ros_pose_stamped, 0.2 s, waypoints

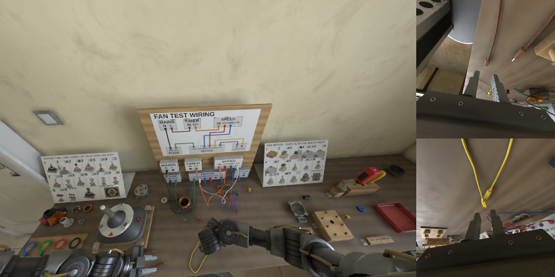R 354 -105 64, 41 -40 -82, 69 72 -1, 22. L 235 223 63, 8 -57 -82, 99 14 0, 28. Base. Camera 134 -6 864, 74 -6 -67, -7 -100 0
right_pose: {position: {x: 0.3535, y: -0.1052, z: 0.0638}, orientation: {x: 0.354, y: 0.885, z: -0.115, w: 0.279}}
right_gripper: {position: 0.0223}
left_pose: {position: {x: 0.2351, y: 0.2232, z: 0.0635}, orientation: {x: 0.626, y: 0.719, z: -0.198, w: 0.227}}
left_gripper: {position: 0.0278}
base: {forward: 0.0000, left: 0.0000, turn_left: 0.000}

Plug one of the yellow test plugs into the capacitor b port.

right_pose: {position: {x: 0.3583, y: -0.1095, z: 0.0538}, orientation: {x: 0.353, y: 0.886, z: -0.115, w: 0.279}}
right_gripper: {position: 0.0173}
base: {forward: 0.0001, left: 0.0000, turn_left: 0.000}
